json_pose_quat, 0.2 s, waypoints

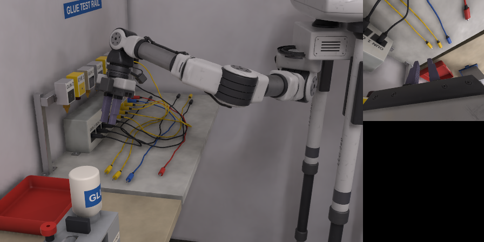R 801 139 142, 21 29 -93, -80 60 0, 21. Base. Camera 588 1285 573, 1 -93 -36, -100 0 -1
{"arm": {"position": [0.801, 0.139, 0.142], "rotation": [0.162, -0.442, 0.878, 0.082], "gripper": 0.021}, "base": [0.000, 0.000, 0.000]}

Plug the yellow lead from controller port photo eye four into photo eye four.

{"arm": {"position": [0.800, 0.159, 0.087], "rotation": [0.151, -0.542, 0.820, 0.100]}}
